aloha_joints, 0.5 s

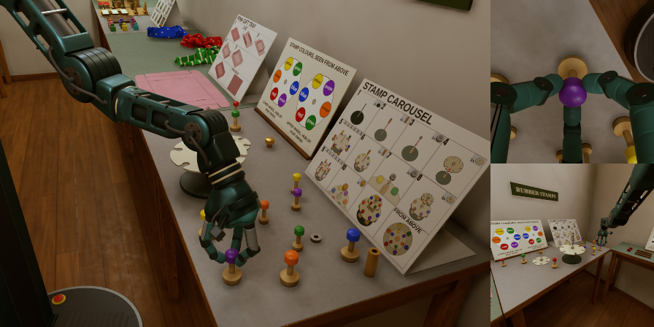R joints 31 40 47 -12 -48 -161, 560 -311 925, 0 0 -100, -70 71 0, 22, tips 0 -19 152, 17 10 152, -17 10 152. Torso joints 813. Base. Camera 560 -897 1451, 3 87 -49, 100 -2 2
[0.545, 0.693, 0.818, -0.213, -0.842, -2.804, 0.15, 0.000, -0.019, 0.152, 0.017, 0.010, 0.152, -0.017, 0.010, 0.152, 0.813, 0.000, 0.000, 0.000]

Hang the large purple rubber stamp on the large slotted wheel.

[0.543, 0.551, 1.293, -0.173, -1.169, -2.877, 0.05, 0.000, -0.012, 0.149, 0.007, 0.004, 0.147, -0.006, 0.004, 0.147, 0.813, 0.000, 0.000, 0.000]
